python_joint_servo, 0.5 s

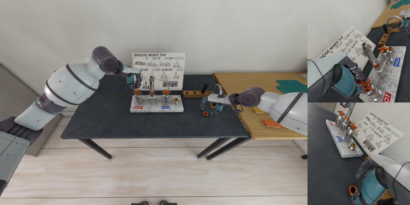R joints 77 79 -74 112 81 -35 -9, 624 -375 835, 3 2 -100, 77 63 3, 46, tips 21 25 153, 34 91 155, 9 91 154. L joints 74 43 -45 114 56 -76 17, 712 120 973, 2 -1 -100, -81 59 -2, 8, tips 21 -42 153, 34 -71 155, 9 -70 155. Torso joints 458. Base. Head 0 50. Camera 205 -1 1412, 64 0 -77, 0 -100 0
right.servo_j([1.349, 1.373, -1.284, 1.946, 1.409, -0.606, -0.153])
right.gripper.move(0.046)
right.move_thumb(0.021, 0.025, 0.153)
right.move_index(0.034, 0.091, 0.155)
right.move_middle(0.009, 0.091, 0.154)
left.servo_j([1.290, 0.758, -0.788, 1.984, 0.973, -1.328, 0.297])
left.gripper.move(0.008)
left.move_thumb(0.021, -0.042, 0.153)
left.move_index(0.034, -0.071, 0.155)
left.move_middle(0.009, -0.070, 0.155)
torso.move(0.458)
base.move(0.000, 0.000, 0.000)
head.move(0.002, 0.871)

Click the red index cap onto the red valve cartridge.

right.servo_j([1.348, 1.373, -1.284, 1.946, 1.411, -0.605, -0.155])
right.move_index(0.034, 0.090, 0.155)
left.servo_j([1.268, 0.749, -0.797, 1.977, 0.945, -1.299, 0.298])
left.gripper.move(0.000)
left.move_thumb(0.022, -0.055, 0.150)
left.move_index(0.032, -0.064, 0.152)
left.move_middle(0.008, -0.065, 0.152)
